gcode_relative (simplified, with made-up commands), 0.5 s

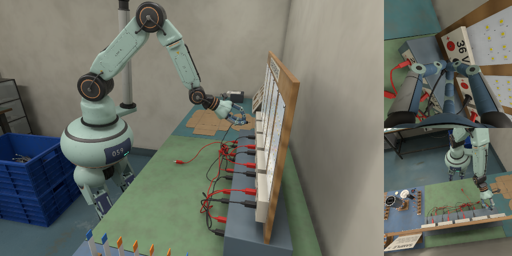R 519 369 179, 68 53 -51, 73 -53 42, 2, tips 0 -12 145, 3 2 142, -9 9 146. Base. Camera 860 -543 556, -52 75 -40, 82 57 -1

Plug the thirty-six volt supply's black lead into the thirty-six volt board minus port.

G91 G1 X10.0 Y-2.9 Z-4.6 A0.2 B-0.1 C-16.6 S8.5
M100 (thumb) 0.0 0.9 -0.1
M100 (middle) 0.6 -0.8 -1.1
